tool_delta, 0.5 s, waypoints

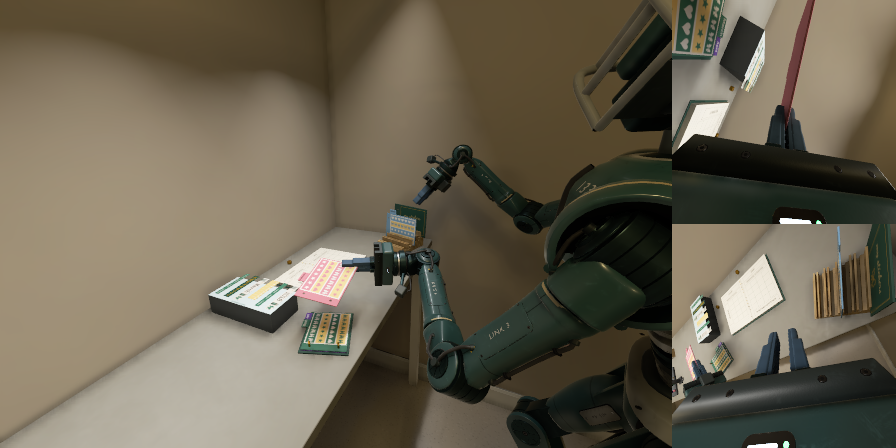R 282 278 1063, -63 76 13, 59 38 71, 14. L 11 358 731, -100 1 6, -2 -97 -23, 2. Base. Camera 510, -2 31 95, 100 5 0

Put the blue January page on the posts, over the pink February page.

R495581518460518491500 L536437524501533496498 B500500500
